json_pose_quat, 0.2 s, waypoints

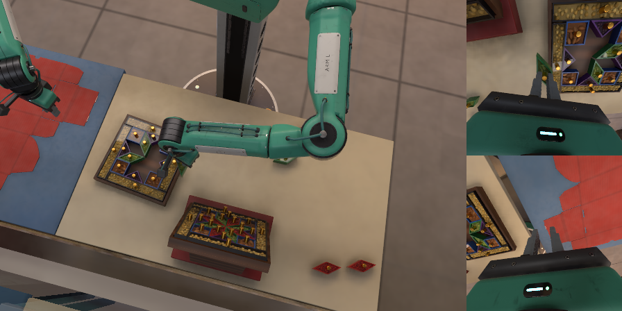R 532 -406 153, 0 0 -100, -8 -100 0, 24. L 522 26 110, 0 1 -100, -21 -98 -1, 11. Base. Camera 806 246 1139, -33 -7 -94, -35 93 5
{"right": {"position": [0.532, -0.406, 0.153], "rotation": [0.002, -0.999, 0.039, -0.001], "gripper": 0.024}, "left": {"position": [0.522, 0.026, 0.110], "rotation": [0.005, -0.995, 0.104, 0.001], "gripper": 0.011}, "base": [0.000, 0.000, 0.000]}

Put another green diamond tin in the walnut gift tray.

{"right": {"position": [0.532, -0.406, 0.152]}, "left": {"position": [0.544, -0.022, 0.110], "rotation": [0.003, -0.996, 0.092, -0.001], "gripper": 0.000}}
